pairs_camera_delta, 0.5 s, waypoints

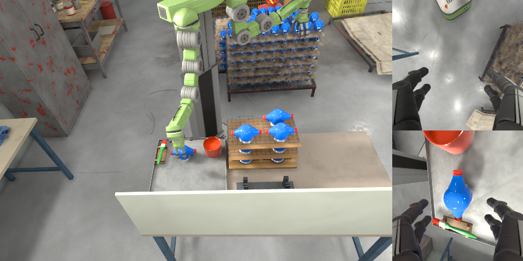R -90 101 1652, 11 39 91, 7 91 -40, 112, tips 19 -64 147, 18 64 146, -18 64 147, -18 -63 147. L 736 -697 1929, 12 68 72, -21 -69 69, 111, tips 18 64 147, 18 -64 146, -18 -64 147, -18 64 147. Base. Camera 1396, -12 -68 -73

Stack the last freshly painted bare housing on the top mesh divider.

R: position x=-1 y=+5 z=+12 rotation rx=-0.4 ry=+0.2 rz=+0.3 grip=-1 thumb thumb_x=+0 thumb_y=+0 thumb_z=+0 index index_x=+0 index_y=+0 index_z=+1 middle middle_x=+0 middle_y=+0 middle_z=+0 ring ring_x=+0 ring_y=+0 ring_z=+0 | L: position x=+0 y=+0 z=+0 rotation rx=+0.1 ry=+0.0 rz=+0.0 grip=+1 thumb thumb_x=+0 thumb_y=+0 thumb_z=+0 index index_x=+0 index_y=+0 index_z=+0 middle middle_x=+0 middle_y=+0 middle_z=+0 ring ring_x=+0 ring_y=+0 ring_z=+0 | base forward=+0 left=+0 turn_left=+0.0
